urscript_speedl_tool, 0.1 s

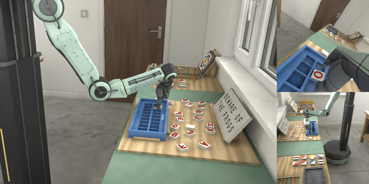R 135 550 1381, -8 99 6, 13 -5 99, 32, tips 19 21 149, 19 91 150, 8 52 89, -13 48 79. Base. Camera 614, 1 33 94, 100 -3 0

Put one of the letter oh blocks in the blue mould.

speedl(in_tool([0.000, 0.005, 0.006, 0.05, -0.25, -0.01]), a=5)
rq_move(183)
set_thumb([0.000, 0.000, 0.000])
set_index([0.000, 0.000, 0.000])
set_middle([0.000, 0.000, 0.000])
set_ring([0.000, 0.000, 0.000])
set_base([0.000, 0.000, 0.00])
